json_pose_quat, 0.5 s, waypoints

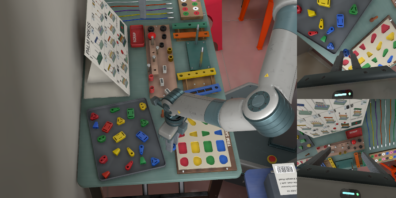R 596 86 977, 0 0 -100, 0 -100 0, 128. L 344 571 775, 1 1 -100, -24 -97 -1, 26. Camera 171 1288 2029, 21 -57 -80, -95 -32 -2
{"right": {"position": [0.596, 0.086, 0.977], "rotation": [0.001, 1.000, 0.000, -0.001], "gripper": 0.128}, "left": {"position": [0.344, 0.571, 0.775], "rotation": [0.006, -0.993, 0.122, -0.004], "gripper": 0.026}}

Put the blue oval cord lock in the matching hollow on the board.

{"right": {"position": [0.597, 0.085, 0.977], "rotation": [0.001, 1.000, -0.001, -0.001]}, "left": {"position": [0.186, 0.552, 0.772], "rotation": [-0.002, -0.871, 0.491, -0.001], "gripper": 0.023}}
